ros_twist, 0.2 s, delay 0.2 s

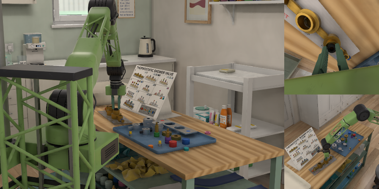R 984 227 59, 1 0 -100, 20 -98 0, 22. Base. Camera -1179 -705 628, 92 33 -20, 34 -94 0

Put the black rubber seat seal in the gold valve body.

twist: {linear: {x: 0.002, y: 0.001, z: -0.007}, angular: {x: 0.00, y: 0.00, z: -0.40}}
gripper: {position: 0.021}
cmd_vel: {linear: {x: 0.000, y: 0.000}, angular: {z: 0.00}}
